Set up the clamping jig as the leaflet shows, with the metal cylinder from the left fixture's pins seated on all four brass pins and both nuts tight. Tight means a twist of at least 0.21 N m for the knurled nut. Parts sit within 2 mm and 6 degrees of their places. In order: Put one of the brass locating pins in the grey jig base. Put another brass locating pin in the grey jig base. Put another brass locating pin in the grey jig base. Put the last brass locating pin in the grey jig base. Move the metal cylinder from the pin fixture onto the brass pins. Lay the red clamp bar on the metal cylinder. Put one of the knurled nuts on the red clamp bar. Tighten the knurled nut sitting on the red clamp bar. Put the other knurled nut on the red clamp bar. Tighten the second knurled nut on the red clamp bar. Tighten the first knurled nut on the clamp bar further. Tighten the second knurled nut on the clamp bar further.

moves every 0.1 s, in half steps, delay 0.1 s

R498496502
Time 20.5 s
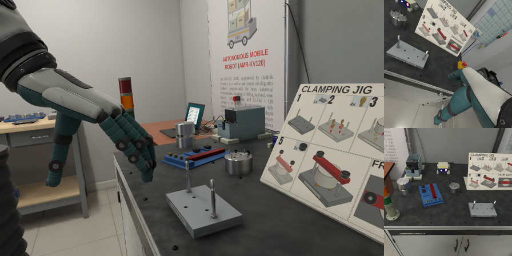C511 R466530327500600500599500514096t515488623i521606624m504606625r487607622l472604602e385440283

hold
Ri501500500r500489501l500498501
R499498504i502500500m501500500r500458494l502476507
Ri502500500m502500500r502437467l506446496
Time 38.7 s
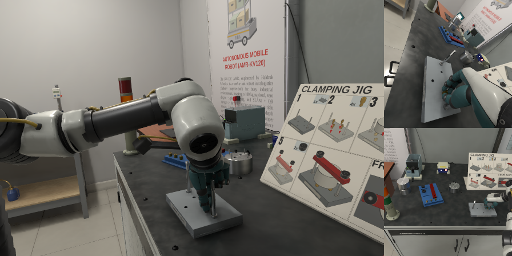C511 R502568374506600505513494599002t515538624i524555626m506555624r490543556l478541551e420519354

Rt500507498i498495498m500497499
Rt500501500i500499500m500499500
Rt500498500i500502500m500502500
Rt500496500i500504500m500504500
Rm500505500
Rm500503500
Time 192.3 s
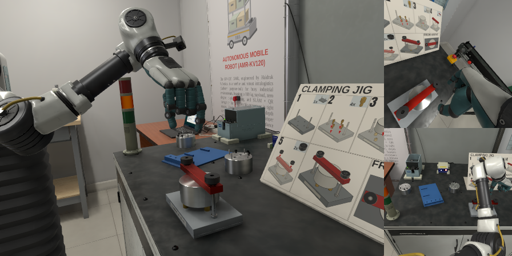C511 R493525376501600501572500430037t515512624i515584626m506543574r490540566l479539560e408520379

R491554570498488500500t500503500i500496500l501500500
R492558574498490502500t500504499i500495499
R493556572500490502500t501515497i502483497m500500498r500500498l500500498
R492552566500490500500t500502500i500496500m500499500r501500500l499500500
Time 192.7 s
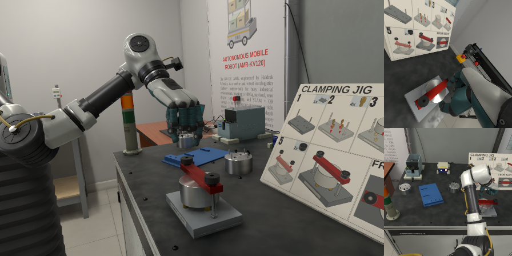C511 R492536390500600500577500436026t515519624i515575625m506544574r490540566l479539559e407529386

R493540550500492500500t501508499i501491499m500499499r500500499l500500499
R494528533500494500500t499495502i499505501m500500501r500500501l500500501
R497514518r500500501
hold
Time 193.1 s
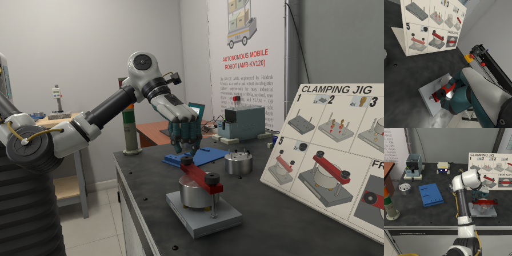C511 R492544398500600500580500440017t515524624i516570625m506543573r490540565l478539559e405537394

hold
Rt500499500
hold
R498500500500490500500
R498508500500476500500
R498516498500464500500
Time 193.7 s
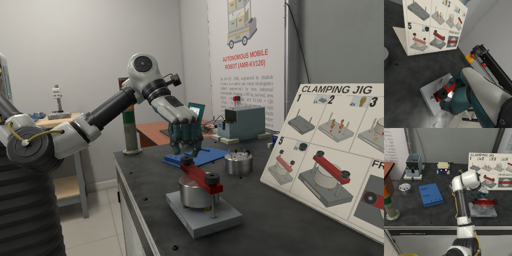C511 R492545399500600500581500441023t515521625i515573625m506544574r490540566l478539559e405537394

R498516498500460500500
R498512500500458500500
R498508502500458498500
R497504504500452498500
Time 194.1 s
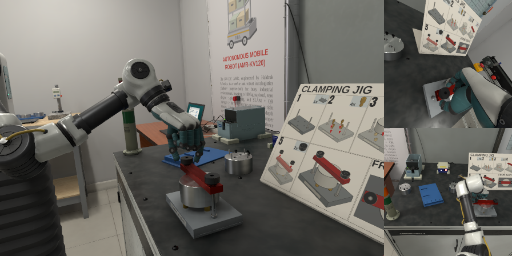C511 R492549398500600500593500464023t515521625i515573625m506544574r490540566l478539559e400535383

R498498502500444500500
R498496502502442500500
R498494502502444500500
R498496502502456498500
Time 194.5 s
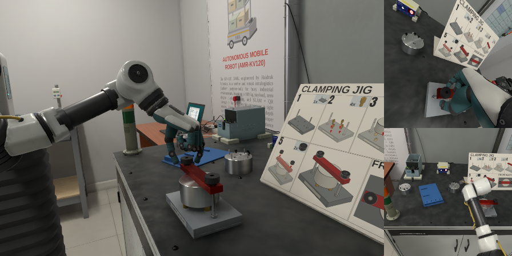C511 R492550398500600499600500499023t515521625i515573625m506544574r490540566l478539559e395525370

R500494502500470498500
R500496502500484500500
hold
hold
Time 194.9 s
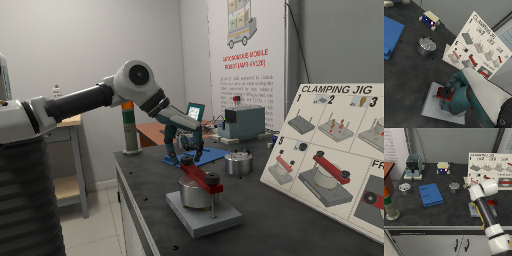C511 R492550398500600500598500522023t515521625i515573625m506544574r490540566l478539559e394518364

hold
Rt500506500i500496500
hold
Rt500506500i500496500
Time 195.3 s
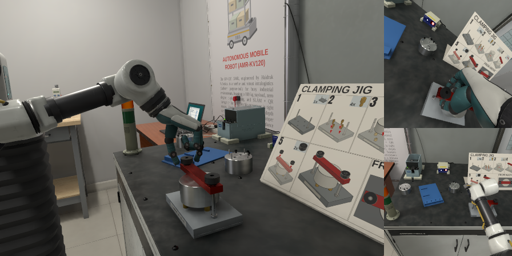C511 R492549398500600500597500523019t515524625i515571625m506544574r490540566l478539559e394517364

Rt500505500i500496500
Rt500500499i500496500
Rt500502499i500499500
Rt502516495i502486496m500500499r500500499l501500499
Rt503529490i504474490m500500497r500500497l501500497
Rt504535486i505468486
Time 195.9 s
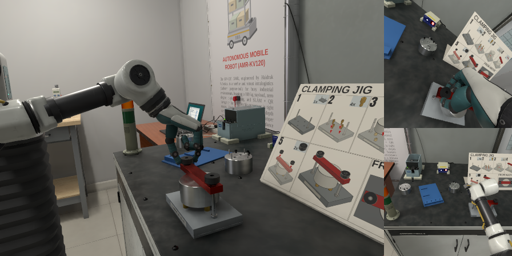C511 R492550398500600500597500523013t515528624i516567625m507544573r490540565l479539559e394517364

Rm500500497r500500497l501500497
Rm500500497r500500497
Rm500500497r500500497l500500498
Rm500500497r500500497l500500498
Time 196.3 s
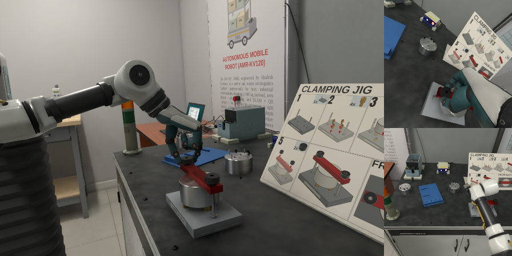C511 R492550398500600500597500522011t515529624i517566625m507544569r490540561l479539555e394517364

hold
Rt505533486m500500497r500501497l500501498
R498496502500504500500
R500496502500514500500m500500497l500501498
R500496502500524500500m500501498r499501499l500501499
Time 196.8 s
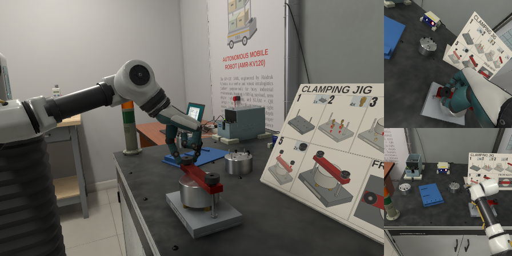C511 R492550398500600500598500522011t515529624i517567625m507544565r491540557l479540553e394518364

R499496504500528500500
R498496502500530500500
R498496502500530500500t509533486r500502499l500501499
R500496502500530500500
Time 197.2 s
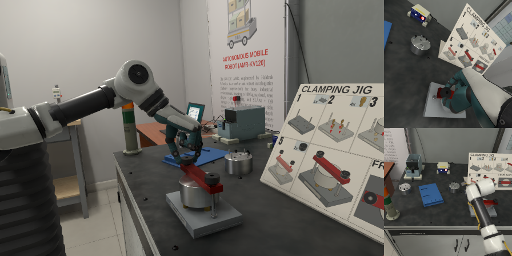C511 R492550399500600500600500505011t511529624i518566625m507545563r490541557l478541552e395523368

R499496504498522500500
R497496504498514500500t512533486
R498496502500510500500
R498496502500510500500
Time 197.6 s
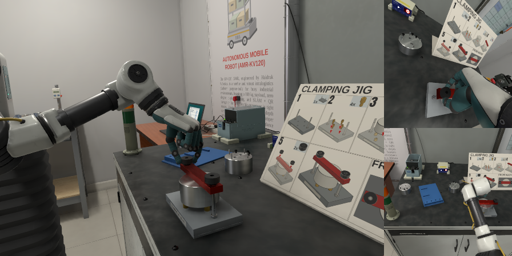C511 R492550398500600500599500490011t510529624i518566625m507545563r490543556l478542551e396528372

R497496504500510500500t514533486
R497496504500510500500
R499496504500510500500
R498496502500500500500t515534485
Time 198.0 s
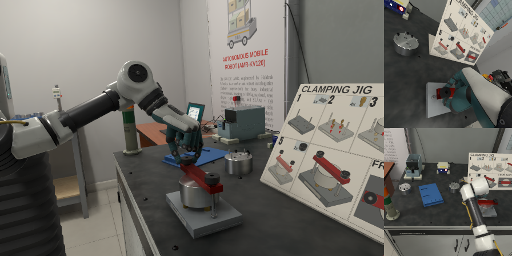C511 R492550398500600500599500483011t510529624i518566625m507545563r490543556l478542551e397529374

hold
hold
hold
Rt515534485
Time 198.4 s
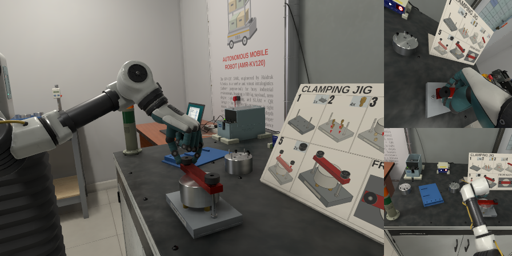C511 R492550398500600500599500484011t512530624i518566625m507545563r490543556l478542551e396529374

hold
R499496506500504500500
R498496510500508500500
R498496510500512500500
R500496502500500500500t517534485i503470487
hold
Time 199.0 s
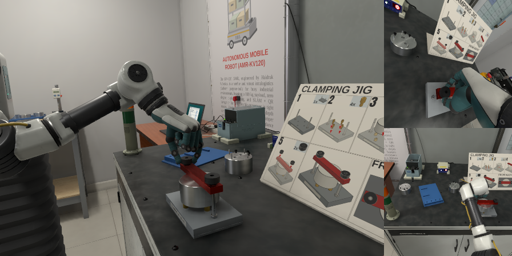C511 R492550398500600500598500480011t512529624i518566625m507545563r490543556l478542551e397531376

hold
R499496508i505473489
hold
hold
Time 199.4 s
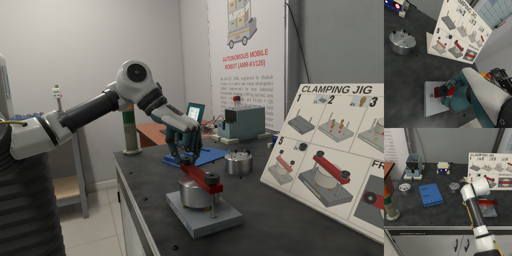C511 R491549396500600499598500482009t517530624i516564624m507545563r490543556l478542551e397529374

R503498519t509533485i503472488
R504498523502504500500
R505498527502506500500
R505498527502508498500t503532486i505471487
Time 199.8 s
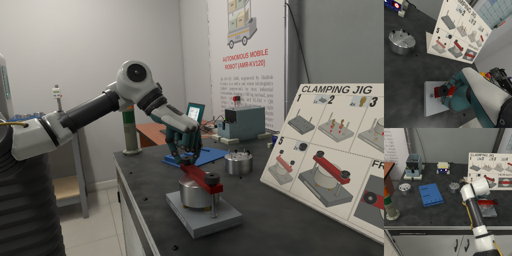C511 R491549396500600499598500480009t516530624i516564625m507545563r490543556l478542551e397530375

R503498525502510498500
R504498523502512498500
R502496521502512500500
R502496521502512500500
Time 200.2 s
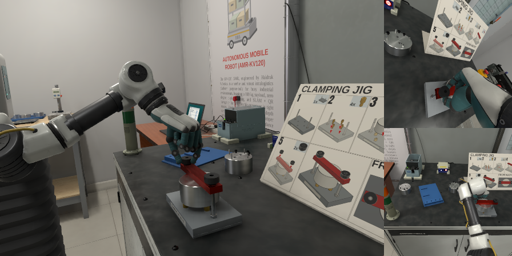C511 R492550398500600499596499473009t510531623i515565625m507545563r490543556l478542551e398534380

R503498519502512500500
R503496519502514500500
R503496519502516498500
R503498519502518498500
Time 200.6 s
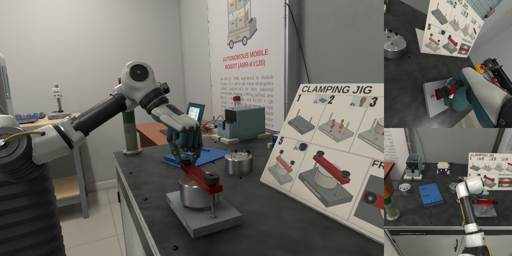C511 R492550398500600499593500463008t508532623i515565625m507545563r490543556l478542551e400536385

R503496517502518500500
R503496517502518500500t512530487
R503496517502520500500
R501496516502522500500
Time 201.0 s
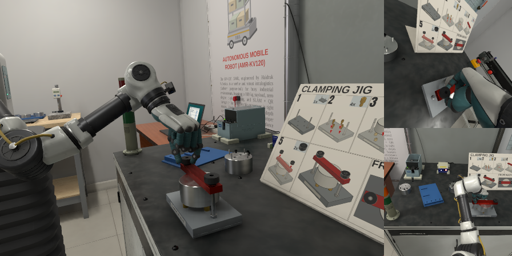C511 R492550398500600499587499451007t505533622i515565625m507545563r490543556l478542551e402538391

R501496516502524500500
R501496516502524500500
R499496514502526500500
R499496514502526500500
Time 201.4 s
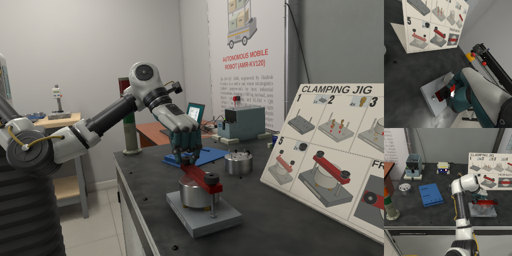C511 R492550398500600499578499437005t502534621i515565625m507545563r490543556l478542551e404540397

R499496514502526500500
R499496514500524500500t517526490
R499496514500526500500
R497496514502526502500
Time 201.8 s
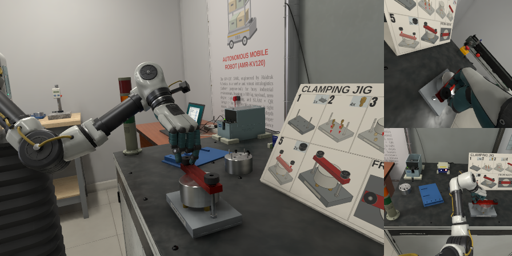C511 R492550399501600499566499425004t499536620i516565625m507545563r490543556l478542551e406540403

R497494514502526502500
R498494512502522502500
R497496514502518500500
R501496514502512500500
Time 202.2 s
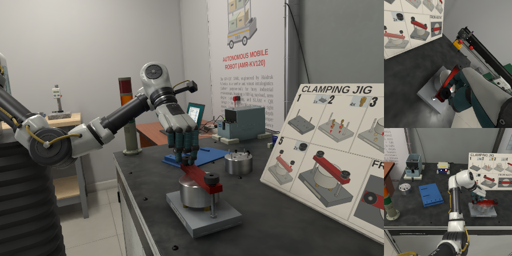C511 R492550398500600499552499415000t499539620i515564624m507545563r490543556l478542551e408540409

R503496515502508500500
R503494515502508500500
R503494515502508500500
R503494515502508500500
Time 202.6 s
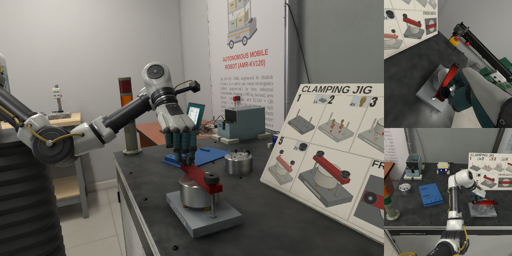C511 R491550398501600499546499411000t500541619i515564624m507545563r490543556l478542551e409539410

R503494515502510500500
R503496515502510500500
hold
hold
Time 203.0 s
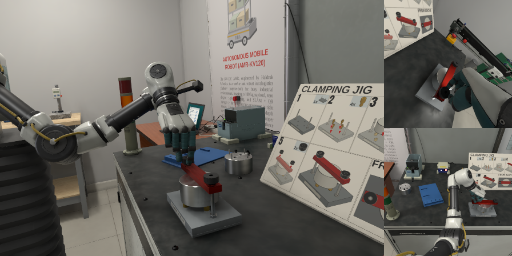C511 R492550399501600499540499408000t500542619i515564624m507545563r490543556l478542551e410538412

R499498504500500500500
hold
hold
Rt511510496i506472487
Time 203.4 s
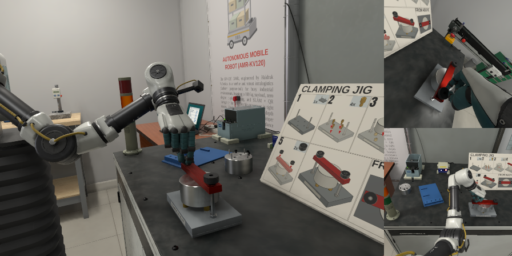C511 R491550397501600498538498408000t507553615i516559623m507545563r490543556l478542551e410539412

Rt509508498
Ri505473487
Rt509505499i505476489l500500501
Rt506491504i502489496m500498503r500500503
Rt504474508i499507501m500496506r500498507l501499504
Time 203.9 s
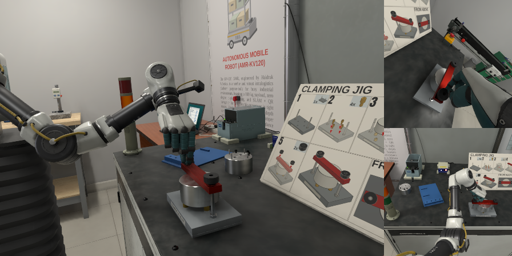C511 R492550397501600499538498407000t508555615i516558624m507546563r490543556l478542551e410538412

R499498516t503466508i499516502m500499510r500498506l501496506
Rt504461509l501498507
Rt507458508m499501505r500500502l500499504
Rt513462506i500502500r500500502
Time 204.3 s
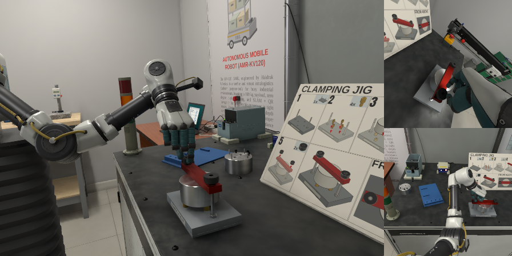C511 R491548398501600499539499408012t507532621i515573626m507544573r490541563l479539558e411538412

Rt508488502m500500501r500500502l500500501
Rt502506501r500500502
Rt498512500
Rt498510500r500499501
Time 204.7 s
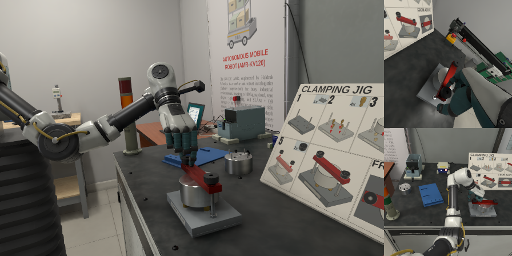C511 R492550399500600499539499408030t517513625i515573626m506544574r490541565l478539559e411538412

hold
R499496504
R502494509
R502494509500480500500
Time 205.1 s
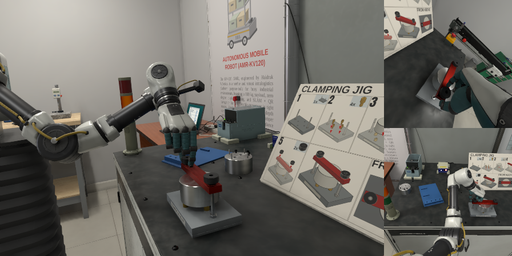C511 R492550399500600499539499408024t516520625i515573626m506544574r490540566l478539559e411538412

R501494506500440500500
R498496500500404500500
R496494497500388500500
R496494497500384500500
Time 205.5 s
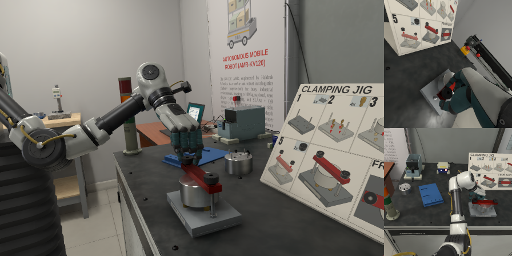C511 R493550400500600499574499433023t516520625i515573626m506544574r490540566l478539559e406540404

R498494502502384500500
R497496506502394500500
R497494506502420500500
R499494506502446500500
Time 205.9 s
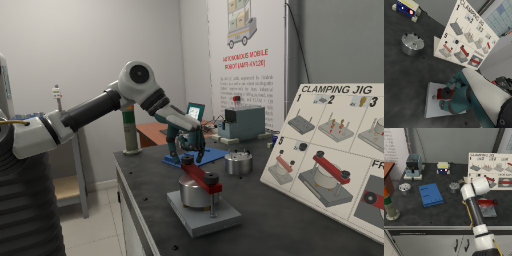C511 R492550400500600499600500501023t516520625i515573626m506544574r490540566l478539559e397529375

R499494504502466500500
R500496502502480498500
hold
hold
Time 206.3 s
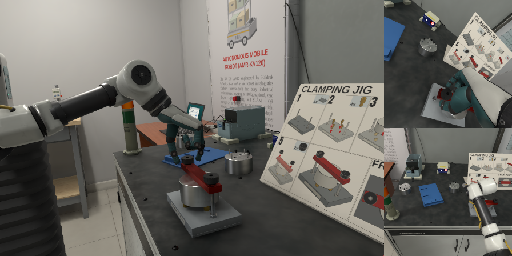C511 R493550400500600500598500522023t516520625i515573626m506544574r490540566l478539559e395521367

R498496502500500500500
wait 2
R498496498
R499496496t500506500i500494500
R497496495
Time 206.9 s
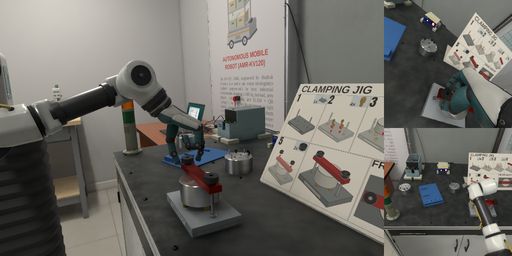C511 R493550400500600500597500522023t516520625i515573626m506544574r490540566l478539559e395520366

Rt500506499i500494499
Rt499506499i500494499
Rt500501500i500499500
Rt501513497i502487497m500500499r500500499l501500499
Rt503526491i504475491m500500497r500500497l501500497
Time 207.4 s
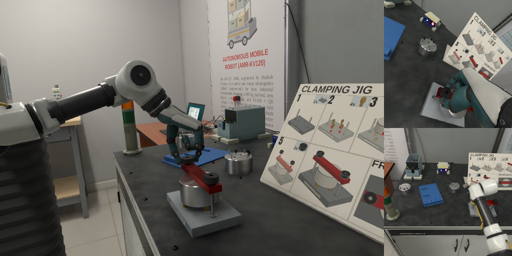C511 R493550399500600500597500522015t515526625i515568626m507544574r490540566l478539559e395519365

Rt504535485i506466485
Rm500500497r500500497l501500497
Rm500500497r500500497
Rm500500497l500500498
Rm500500497r500500497l500500498
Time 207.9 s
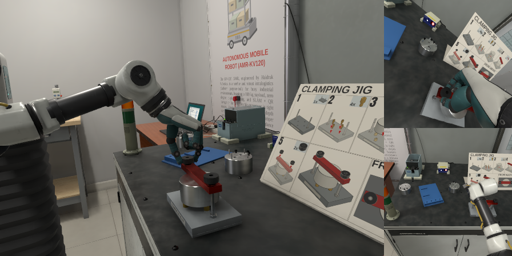C511 R492550399500600500597500523012t515529624i515566625m507544570r490540562l479539556e395519365

hold
Rm500500497r500501497l500501498
R500496500500508500500
R500496500500518500500m500500497l500501498
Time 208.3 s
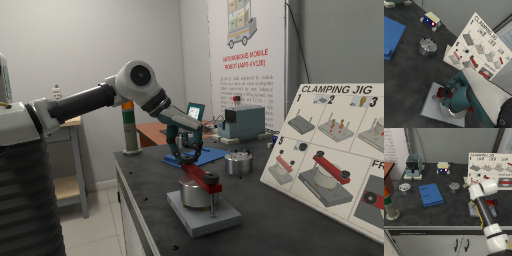C511 R492550399500600500597500522012t515528624i515566625m507544566r490540558l479540553e395519365

R498496500500526500500r500501499
R498496500500530500500
R498496500500532500500m500501499r499501499l500501499
R498496502500532500500
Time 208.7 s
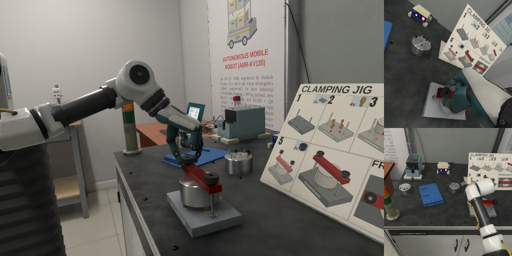C511 R493550399500600500600500506011t513528624i515565625m507544564r490541557l478541551e395523368

R497496504500530500500t508534486r499501499
R497496504500528500500
R498496502500528500500
R498496502500530500500
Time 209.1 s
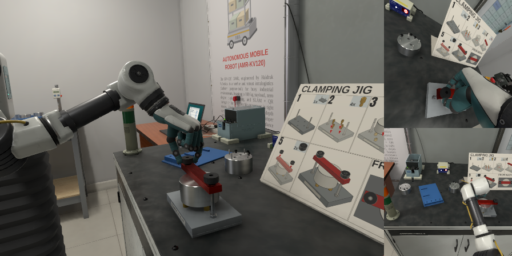C511 R492550399500600501599500486011t510529624i515565625m507545563r490542556l478542551e397529374

R498496502498530502500t512534486r500501500
R497496504498530502500
R498496502500500500500t515534486
hold
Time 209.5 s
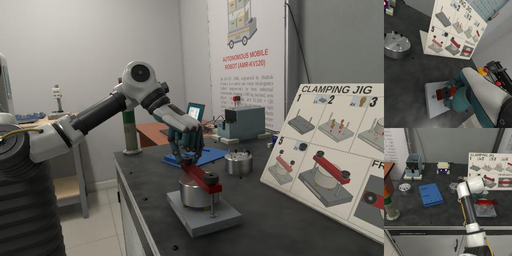C511 R493550399500600500595500468011t507529623i515565625m507545563r490543556l478542551e399534382

Rt518534485i506469486
hold
hold
Rt515533486i505471487
Rt508516496i502485496
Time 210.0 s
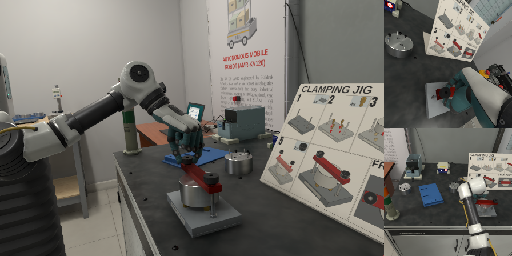C511 R493550399500600500597500474011t510529624i516565625m507545563r490543556l478542551e398533379

Rt500499500i500500501
Rt500498500i500502500
Rt501496500i500504500
Rt503491500i500508499m500499503r500499502l500499502
Rt505492500i499508499m500499507r500497504l500499503
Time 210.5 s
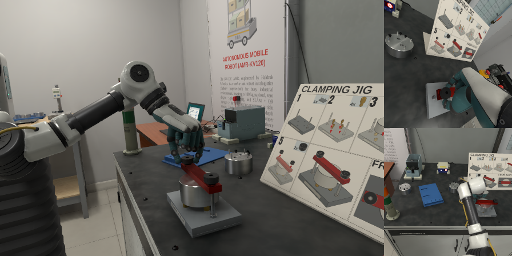C511 R493550399500600501597500474017t509525624i516569625m507545563r490543556l478541551e398533379

Rt504496500i499503500m500498507r500498506l501498506
Rt503500500m499500506r500499504l500500504
Rm499500504l500500502
Rm500501503r500500502l500500502
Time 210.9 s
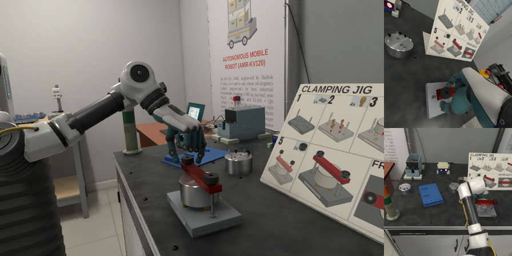C511 R493550399500600500597500474024t514519624i515574625m506543571r490540562l478540556e398533379

Rt501501500m500500502
Rr500500502
Rr500500502l501500501
R498494502r500500502l501500501
R498484502
R498470502t500498500i500502500l500499501
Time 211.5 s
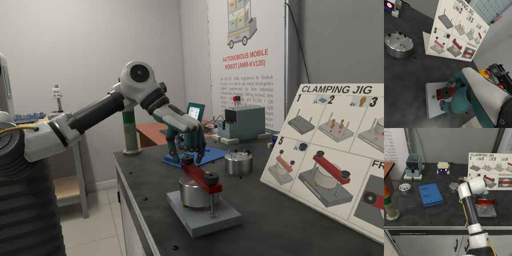C511 R493550399500600500597500474024t515520624i515574625m506543574r490540565l479540559e398533380

R498452502
R498440502t500495501i500505500
R498428502
R498422502t500493500i500506500
